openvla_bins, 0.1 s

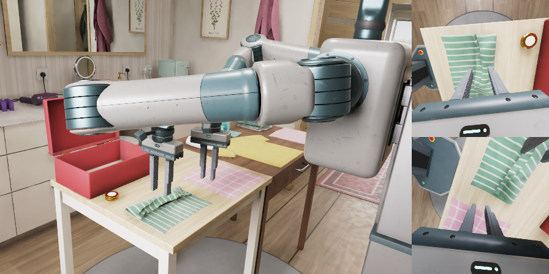R 7 135 1127, -6 95 30, -94 -16 31, 25. L -144 164 1023, -7 95 30, -85 -22 49, 43. Base. Camera 534, 7 -95 -30

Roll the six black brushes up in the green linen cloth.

128 129 126 129 118 125 50 129 129 123 129 114 122 77 128 128 128
